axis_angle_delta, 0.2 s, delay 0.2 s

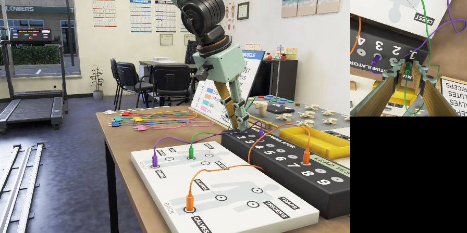R 930 -379 876, 42 8 -91, -18 98 0, 21. Base. Camera 454 -1122 1117, 33 91 -25, 94 -34 0

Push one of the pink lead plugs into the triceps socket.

position: -3.2 0.0 6.2
base: 0.0 0.0 0.0
